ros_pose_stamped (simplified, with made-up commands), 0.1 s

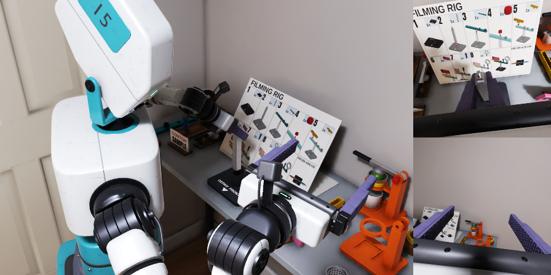R 381 -348 542, 80 59 -7, 58 -81 -11, 128. L 468 300 209, 66 27 -70, 39 -92 1, 20. Base. Camera 32 -885 976, 22 82 -53, 96 -27 -2
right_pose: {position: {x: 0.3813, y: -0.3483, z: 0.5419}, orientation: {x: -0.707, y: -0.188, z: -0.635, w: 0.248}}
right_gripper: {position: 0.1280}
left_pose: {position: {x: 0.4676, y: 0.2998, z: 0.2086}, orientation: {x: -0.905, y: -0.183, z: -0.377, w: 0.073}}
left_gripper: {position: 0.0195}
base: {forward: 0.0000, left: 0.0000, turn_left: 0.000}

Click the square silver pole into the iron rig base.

right_pose: {position: {x: 0.3813, y: -0.3486, z: 0.5416}, orientation: {x: -0.707, y: -0.188, z: -0.635, w: 0.248}}
left_pose: {position: {x: 0.4681, y: 0.2995, z: 0.2071}, orientation: {x: -0.905, y: -0.182, z: -0.377, w: 0.075}}
left_gripper: {position: 0.0002}
